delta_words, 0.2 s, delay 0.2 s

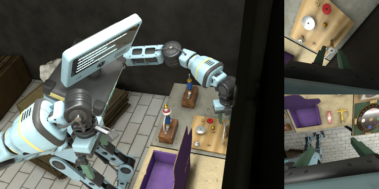R -226 698 541, 0 100 0, -23 0 -97, 110. L 251 1057 975, -1 100 1, 100 1 4, 35. Base. Camera 1187, -9 65 75, 99 13 0

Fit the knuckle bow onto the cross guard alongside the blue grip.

R right 0 L right 2 down 16 near 1 tipaway 0 B500500500
